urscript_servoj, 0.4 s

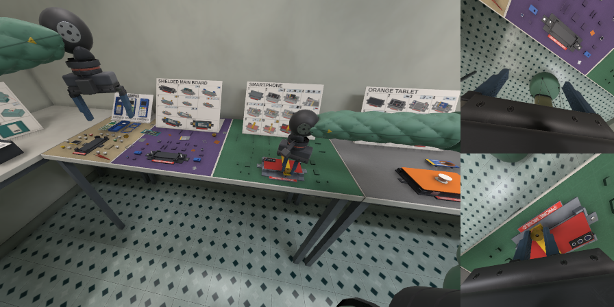R joints 106 72 -108 134 -89 84 102, 551 -327 47, 0 0 -100, 66 75 0, 24. L joints 111 57 -89 113 -73 102 -122, 670 284 278, 0 0 -100, 0 -100 0, 110. Torso joints 534. Base. Camera 145 -16 484, 78 -14 -61, -17 -98 0
servoj([1.8508, 1.2500, -1.8887, 2.3305, -1.5500, 1.4652, 1.7828]) # right
rq_move(198) # right
servoj([1.9326, 0.9999, -1.5592, 1.9779, -1.2667, 1.7782, -2.1302]) # left
rq_move(0) # left
set_torso([0.534])
set_base([0.000, 0.000, 0.0000])

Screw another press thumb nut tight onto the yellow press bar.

servoj([1.8504, 1.2500, -1.8888, 2.3298, -1.5492, 1.4655, 1.7725]) # right
rq_move(171) # right
